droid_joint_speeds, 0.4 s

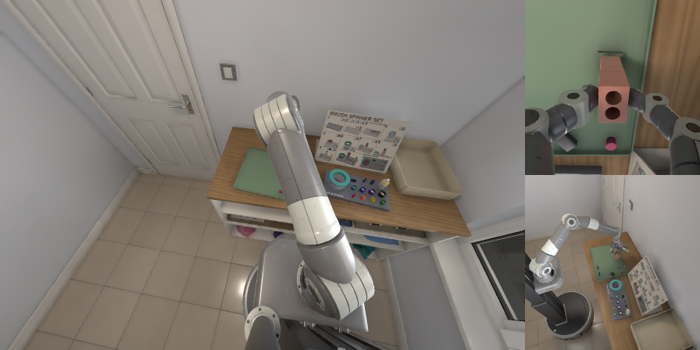R joints -34 55 -35 80 18 63 -19, 705 138 980, 4 0 -100, 99 -12 4, 22, tips 0 -24 175, 30 118 163, 0 22 178, -30 118 162. Torso joints 867. Base. Camera 11 166 1724, 56 7 -83, 13 -99 0

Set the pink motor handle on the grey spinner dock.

[0.01, -0.18, -0.05, 0.05, -0.14, 0.14, -0.06, 0.95, 0.000, 0.000, 0.000, 0.000, -0.025, 0.016, 0.000, 0.000, 0.000, 0.000, -0.025, 0.016, 0.000, 0.000, 0.000, 0.000]
